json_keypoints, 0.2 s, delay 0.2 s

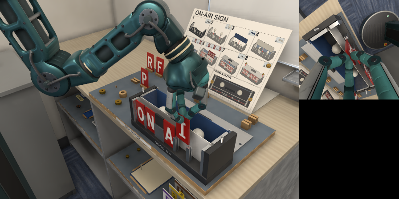R 419 -182 183, -1 0 -100, -75 66 1, 0, tips 0 -6 152, 10 6 153, -6 3 151. Base. Camera 201 -598 555, 25 78 -57, 94 -34 -6
{"arm": {"points": [419.7, -182.4, 302.7, 426.3, -189.0, 182.6, 411.2, -175.8, 182.7], "thumb": [0.0, -6.0, 151.7], "index": [9.9, 5.7, 153.0], "middle": [-5.8, 3.4, 151.5]}, "base": [0.0, 0.0, 0.000]}

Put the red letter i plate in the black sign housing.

{"arm": {"points": [423.4, -179.9, 295.7, 435.1, -195.1, 175.5, 404.0, -168.2, 176.1], "thumb": [0.0, 14.5, 138.9], "index": [-18.3, -10.8, 132.0], "middle": [18.4, -10.2, 132.2]}, "base": [0.1, 0.0, 0.000]}
